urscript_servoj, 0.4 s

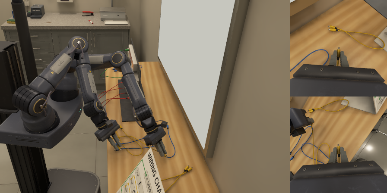R joints -66 82 -64 131 -43 -32 124, 433 -155 95, 53 -13 -84, -58 -78 -24, 11. L joints -12 83 24 61 98 -28 -135, 656 -131 60, 49 -29 -82, -52 -85 -1, 11. Torso joints 582. Base. Camera 641 -1094 950, -8 86 -51, 99 11 4
servoj([-1.1572, 1.4228, -1.1190, 2.2886, -0.7471, -0.5552, 2.1563]) # right
rq_move(230) # right
servoj([-0.2156, 1.4439, 0.4103, 1.0596, 1.7180, -0.4937, -2.3613]) # left
rq_move(230) # left
set_torso([0.582])
set_base([0.000, 0.000, 0.0000])

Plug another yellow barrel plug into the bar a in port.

servoj([-1.1914, 1.2081, -1.0886, 2.2463, -0.9094, -0.3078, 2.2578]) # right
rq_move(255) # right
servoj([-0.2122, 1.2945, 0.4691, 1.1354, 1.8031, -0.6048, -2.3955]) # left
rq_move(255) # left
